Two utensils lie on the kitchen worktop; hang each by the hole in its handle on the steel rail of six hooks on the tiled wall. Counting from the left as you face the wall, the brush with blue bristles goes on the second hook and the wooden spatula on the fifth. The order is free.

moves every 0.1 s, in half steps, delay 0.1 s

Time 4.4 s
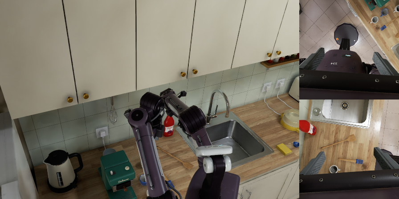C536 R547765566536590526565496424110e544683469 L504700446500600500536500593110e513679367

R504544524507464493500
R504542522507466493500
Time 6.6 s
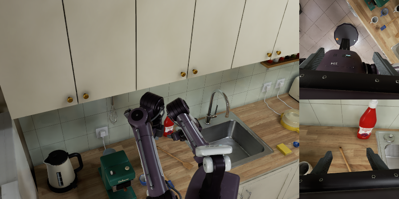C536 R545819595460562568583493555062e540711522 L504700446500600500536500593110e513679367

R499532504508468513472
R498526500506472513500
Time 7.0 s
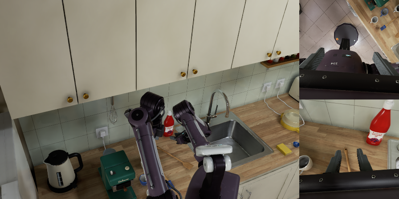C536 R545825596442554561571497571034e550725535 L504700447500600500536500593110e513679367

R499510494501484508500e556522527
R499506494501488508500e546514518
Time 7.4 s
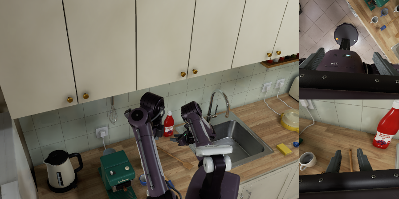C536 R544827595434550556564500576034e559728539 L504700446500600500536500593110e513679367

hold
hold
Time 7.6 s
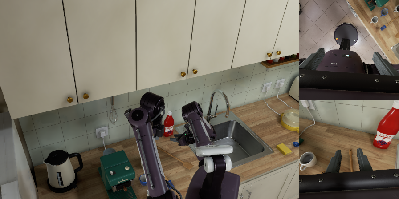C536 R544827596433550556564500577034e560728539 L504700446500600500536500593110e513679367

hold
hold
R503496495
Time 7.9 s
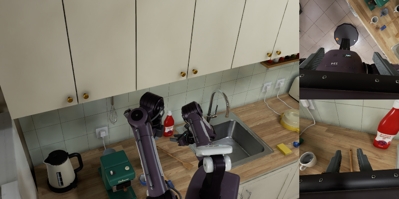C536 R544827596433550556564500577034e560728539 L504700446500600500536500593110e513679367

R503496493
R503496493
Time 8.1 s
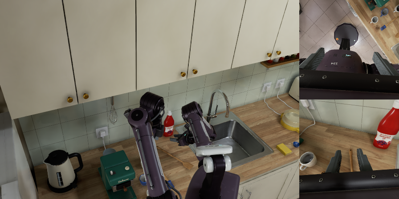C536 R544827595433550556564500577034e559728539 L504700446500600500536500593110e513679367

hold
hold
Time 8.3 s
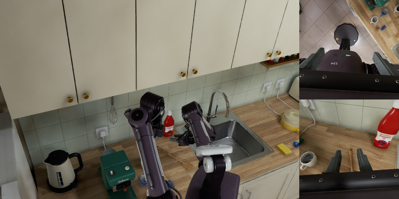C536 R545827595433550556564500577034e559728539 L504700446500600500536500593110e513679367

hold
R502504498 L501506496
R502516498e504516501 L501518496e499518506
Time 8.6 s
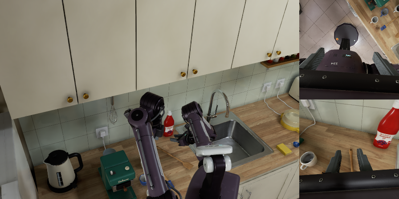C536 R544827595433550556564500577034e560728539 L504701446500600500536500593110e513679367

R502528498e502532500 L503530495e499536506
R501540496e500542500 L503540495e499544506
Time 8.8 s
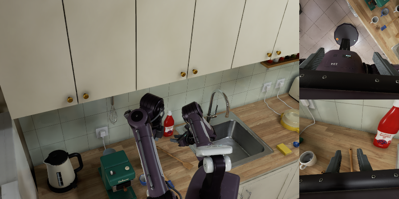C536 R545830595434550556564500577034e560732539 L504704446500600500536500593110e513683367

R501548496e505548503 L501550496e501542504
R502548498e505548503 L501550496e501542504
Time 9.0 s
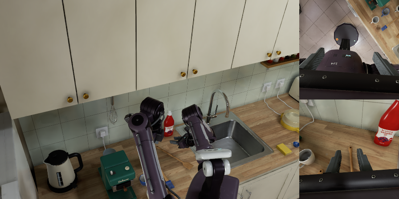C536 R544835595434550556564500577034e561737539 L504709446500600500536500593110e513688367

R502542498e500544502 L501542496e499542506
R501536496e498542500 L501538496e497542507
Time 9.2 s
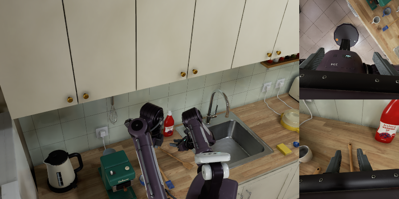C536 R545841595434550556564500577034e561742539 L504714446500600500536500593110e513692366

R501538496e500542500 L501542496e497542507
R501538496e500542500 L501542496e499542506
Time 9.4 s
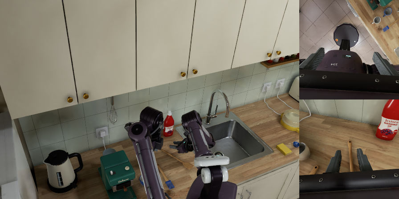C536 R545845595433550556564500577034e561747539 L504719446500600500536500593110e513697366

R502538498e500542500 L501540496e499542506
R502538498e500542500 L503538495e497542507
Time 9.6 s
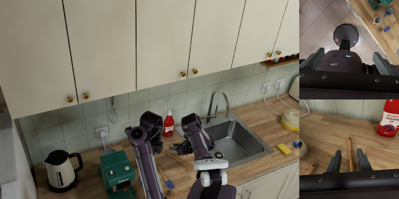C536 R545850595434550556564500577034e561751539 L504723446500600500536500593110e513701366

R502538498e500542500 L503538495e497542507
R502538498e500542500 L501538496e499542506
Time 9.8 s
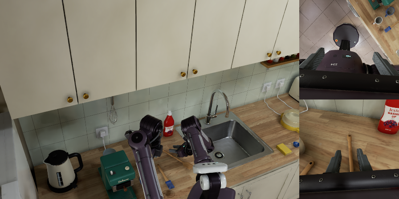C536 R545854595434550556564500577034e561756539 L504728446500600500536500593110e513706366

R500532498e498538498 L501534496e497542509
R499520496e493528495 L502524498e495538509
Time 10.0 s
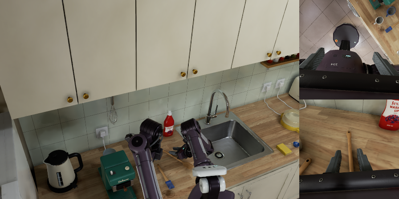C536 R545859595434550556564500577034e561760539 L504732446500600500536500593110e513710367

R501506496 Le495520509
hold
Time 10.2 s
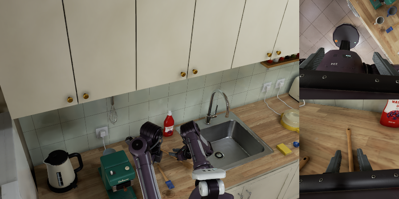C536 R544861595433550556564500577034e560761539 L504734447500600500536500593110e513713367

R502498498
hold
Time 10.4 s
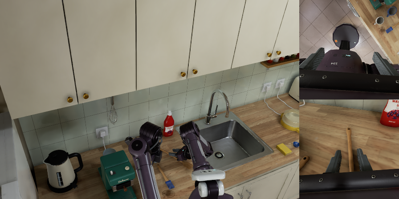C536 R544861595433550556564500577034e560761539 L504734447500600500536500593110e513713367

hold
R497508505 L501500496
